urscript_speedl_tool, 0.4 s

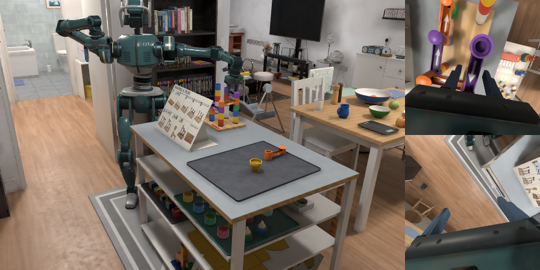R -591 348 1989, 0 100 0, 100 0 8, 110. L 190 578 2131, -8 98 16, 87 -1 49, 48. Base. Camera 779, 0 38 93, 100 -1 0

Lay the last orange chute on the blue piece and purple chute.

speedl(in_tool([0.000, 0.000, 0.000, 0.00, 0.00, 0.00]), a=5) # right
rq_move(0) # right
speedl(in_tool([0.006, 0.000, -0.033, 0.00, 0.00, 0.00]), a=5) # left
rq_move(143) # left
set_base([0.000, 0.000, 0.000])
